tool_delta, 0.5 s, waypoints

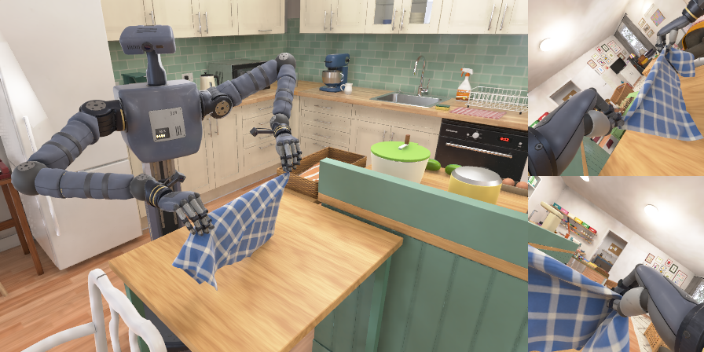R -150 466 765, 61 70 -37, 55 -71 -45, 0, tips 16 35 126, 22 49 125, 4 49 126, -12 47 122, -28 49 109. L 68 445 1100, 13 82 -56, -4 57 82, 0, tips 9 -51 121, 20 -42 123, 4 -56 128, -13 -47 121, -28 -49 109. Base. Camera 679, -1 40 92, 100 2 0

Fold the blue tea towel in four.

R485494582504503498500t502534485i496483492m501490495r500501500l500501500 L473497568497496495500t509479489i498510495m500514493r500500500l500499500 B500500500
